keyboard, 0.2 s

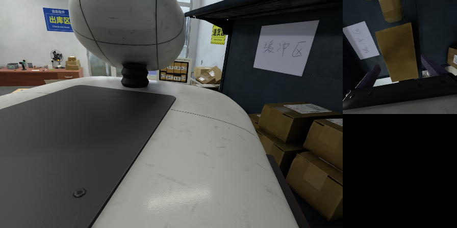R 110 343 824, 95 1 32, 0 100 -1, 110. Base. Camera 901, 2 39 92, 100 -5 0

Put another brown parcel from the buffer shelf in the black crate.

> d9 w2
